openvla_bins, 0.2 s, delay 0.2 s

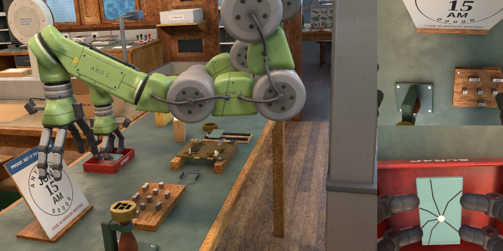R -258 105 1420, 7 95 30, -32 31 -90, 37, tips 18 -27 131, 18 27 130, -18 27 130, -18 -26 130. L -265 79 969, 7 95 30, 32 -31 89, 126, tips 18 74 147, 18 -74 147, -18 -74 147, -18 74 147. Base. Camera 535, -7 -95 -30

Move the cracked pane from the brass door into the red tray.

128 130 128 128 128 128 45 128 128 128 128 128 128 128 128 128 128 128 128 128 128 128 128 128 128 255 128 128 128 128 128 128 128 128 128 128 128 128 128 128 128
